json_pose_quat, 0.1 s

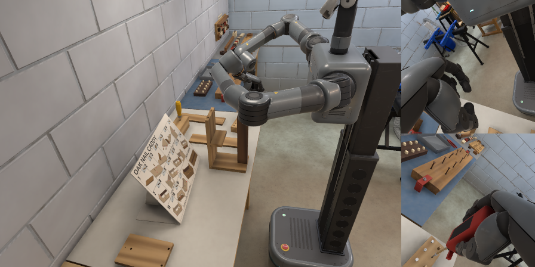R 421 -338 229, 0 -6 -100, -5 -100 6, 35, tips 17 22 123, 26 74 124, 6 74 125, -15 70 121. L 371 -20 315, 1 0 -100, 74 67 1, 8, tips 17 -29 108, 25 -63 109, 6 -44 75, -13 -40 67. Base. Camera 308 1096 892, 23 -79 -57, -97 -22 -8
{"right": {"position": [0.421, -0.338, 0.229], "rotation": [0.032, 0.999, -0.024, 0.002], "gripper": 0.035, "thumb": [0.017, 0.022, 0.123], "index": [0.026, 0.074, 0.124], "middle": [0.006, 0.074, 0.125], "ring": [-0.015, 0.070, 0.121]}, "left": {"position": [0.371, -0.020, 0.315], "rotation": [0.006, 0.404, 0.915, 0.002], "gripper": 0.008, "thumb": [0.017, -0.029, 0.108], "index": [0.025, -0.063, 0.109], "middle": [0.006, -0.044, 0.075], "ring": [-0.013, -0.040, 0.067]}, "base": [0.000, 0.000, 0.000]}

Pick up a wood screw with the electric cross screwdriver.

{"right": {"position": [0.421, -0.337, 0.248], "gripper": 0.020, "thumb": [0.024, 0.072, 0.097], "index": [0.026, 0.054, 0.119], "middle": [0.006, 0.049, 0.115], "ring": [-0.016, 0.065, 0.120]}, "left": {"index": [0.025, -0.062, 0.109], "middle": [0.006, -0.044, 0.074]}}
